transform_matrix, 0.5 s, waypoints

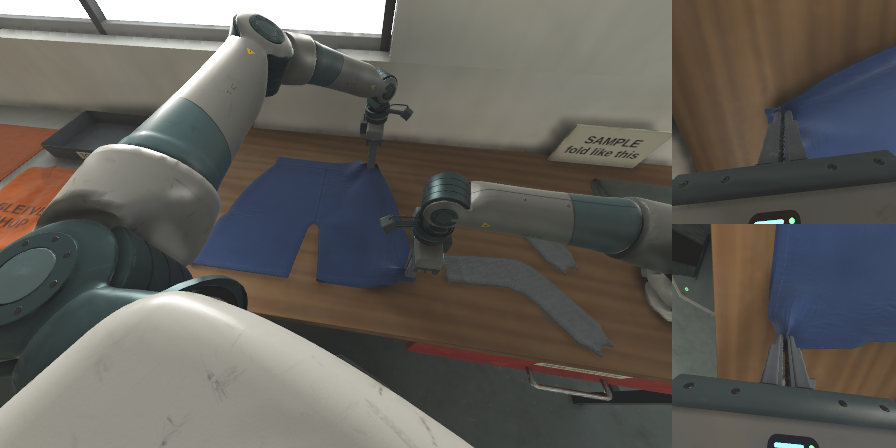R 442 27 870, 1 -2 -100, 92 39 0, 5. L 756 295 857, 1 -2 -100, -92 -39 0, 3. Base. Head 32 54. Camera 119 40 1434, 50 31 -81, 53 -85 0
right matrix: -0.392 0.920 0.010 0.442 0.920 0.392 -0.019 0.027 -0.022 0.002 -1.000 0.870; gripper: 0.005
left matrix: 0.391 -0.921 0.010 0.756 -0.920 -0.391 -0.023 0.295 0.025 0.000 -1.000 0.857; gripper: 0.003
base: 0.000 0.000 0.000
head: 0.558 0.941

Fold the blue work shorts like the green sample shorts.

right matrix: -0.391 0.920 0.000 0.433 0.920 0.391 -0.002 0.054 -0.002 -0.001 -1.000 0.944; gripper: 0.000
left matrix: 0.388 -0.921 0.036 0.743 -0.918 -0.390 -0.074 0.327 0.082 -0.005 -0.997 0.917; gripper: 0.005
